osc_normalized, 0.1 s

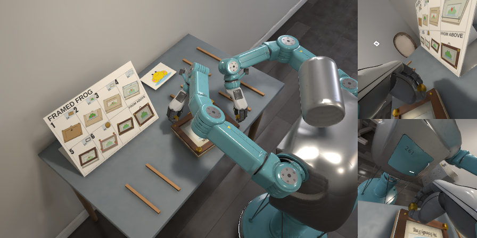R 409 -13 95, -6 4 -100, -85 53 7, 17, tips 16 30 124, 24 63 125, 6 62 124. L 610 162 97, 1 8 -100, -3 -100 -8, 17, tips 15 -30 124, 23 -63 125, 6 -62 125. Base. Camera 44 809 1234, 39 -46 -80, -77 -64 -1

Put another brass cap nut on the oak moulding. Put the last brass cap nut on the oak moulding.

[0.000, 0.000, 0.000, 0.000, 0.000, 0.000, 0.95, 0.000, 0.000, 0.000, 0.000, 0.000, 0.000, 0.000, 0.000, 0.000, 0.000, 0.000, 0.000, 0.000, 0.000, 0.000, 0.95, 0.000, 0.000, 0.000, 0.000, 0.000, 0.000, 0.000, 0.000, 0.000, 0.009, 0.004, 0.004]
